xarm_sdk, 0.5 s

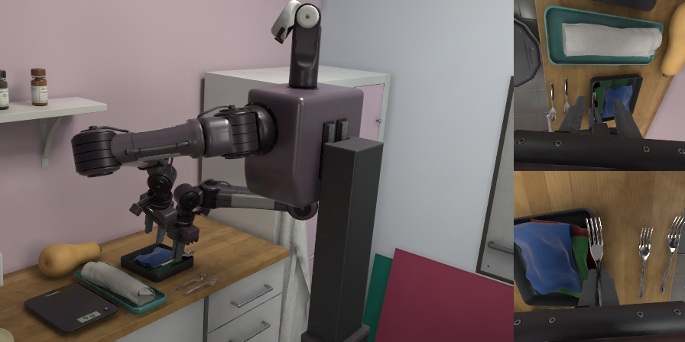R 458 35 950, 17 1 -99, -99 -1 -17, 5. L 417 164 1073, 35 -17 -92, 94 3 35, 40. Base. Camera -739 1156 1708, 60 -75 -27, -77 -64 6
right.set_servo_cartesian([457.6, 35.2, 949.5, -170.5, 0.3, -89.1])
right.set_gripper_position(37)
left.set_servo_cartesian([416.6, 164.3, 1073.3, 159.4, 9.9, 88.0])
left.set_gripper_position(305)
base.move(0.0, 0.0, 0.0)

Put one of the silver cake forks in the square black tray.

right.set_servo_cartesian([502.8, 37.7, 951.9, -170.4, -0.3, -88.3])
right.set_gripper_position(36)
left.set_servo_cartesian([416.5, 164.2, 1073.4, 159.4, 9.8, 88.0])
